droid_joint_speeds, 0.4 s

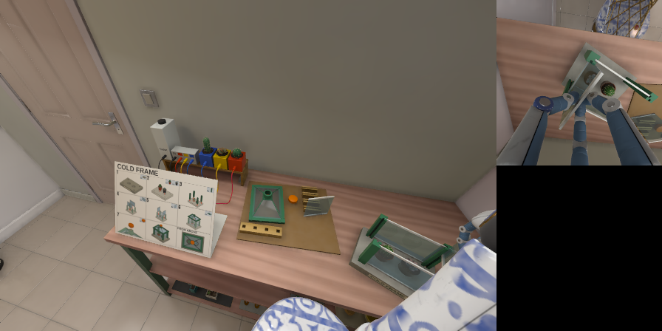R joints 37 23 -10 86 2 73 -115, 393 -343 229, -3 -2 -100, 37 93 -3, 0, tips 0 -8 146, 4 5 146, -6 5 145. Torso joints 508. Base. Camera 23 172 722, 74 19 -64, 25 -97 0

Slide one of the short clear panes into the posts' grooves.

[0.01, 0.11, 0.02, 0.25, 0.01, -0.36, -0.01, 0.76, 0.000, 0.000, 0.000, 0.000, 0.000, 0.000, 0.000, 0.000, 0.000, 0.000, 0.000, 0.000, 0.000]
